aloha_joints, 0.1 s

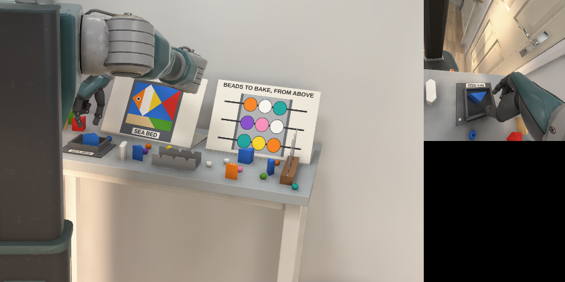R joints 68 26 -70 63 107 -89 -90, 563 -52 74, -1 3 -100, -54 84 3, 18, tips 15 24 124, 15 70 126, 6 43 73, -10 40 64, -21 39 57. Torso joints 727. Base. Camera -1081 -189 606, 94 -12 -33, -11 -99 6
[1.193, 0.451, -1.227, 1.095, 1.866, -1.552, -1.569, 0.19, 0.015, 0.024, 0.124, 0.015, 0.070, 0.126, 0.006, 0.043, 0.073, -0.010, 0.040, 0.064, -0.021, 0.039, 0.057, 0.727, 0.000, 0.000, 0.000]

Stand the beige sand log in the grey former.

[1.188, 0.427, -1.203, 1.076, 1.809, -1.377, -1.323, 0.19, 0.015, 0.024, 0.124, 0.015, 0.070, 0.126, 0.006, 0.043, 0.074, -0.010, 0.040, 0.066, -0.021, 0.039, 0.059, 0.727, 0.000, 0.000, 0.000]
